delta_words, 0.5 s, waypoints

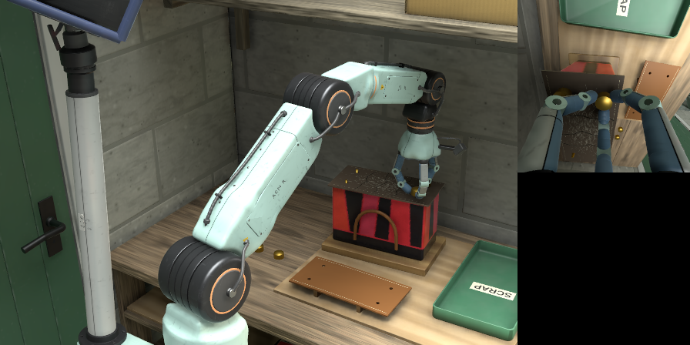R 326 784 1493, -1 100 0, -83 -1 -56, 22, tips 0 -19 145, 17 9 145, -16 9 145. Base. Camera 990, -2 44 90, 100 5 0

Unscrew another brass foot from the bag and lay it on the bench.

R left 24 up 30 away 1 tipaway 5 cw 12 tipright 3 close 15t500505498i492496496m507496497
